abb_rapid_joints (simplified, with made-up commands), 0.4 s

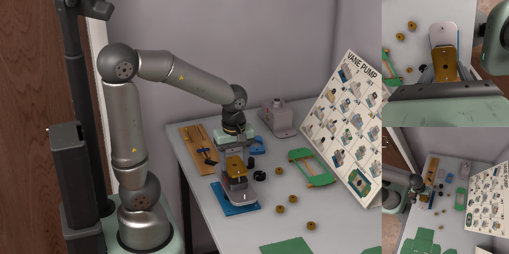R joints 7 -8 18 134 3 53 -81, 334 63 986, 0 0 -100, -100 0 0, 58. Torso joints 461. Base. Camera -107 -1229 1993, 20 82 -54, 96 -27 -5
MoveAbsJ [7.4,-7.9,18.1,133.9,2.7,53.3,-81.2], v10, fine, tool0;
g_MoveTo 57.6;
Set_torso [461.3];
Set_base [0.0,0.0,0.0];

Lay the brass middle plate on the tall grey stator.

MoveAbsJ [7.3,-6.5,18.3,135.3,2.3,50.7,-80.7], v40, fine, tool0;
g_MoveTo 47.4;
Set_base [0.0,-0.2,0.0];
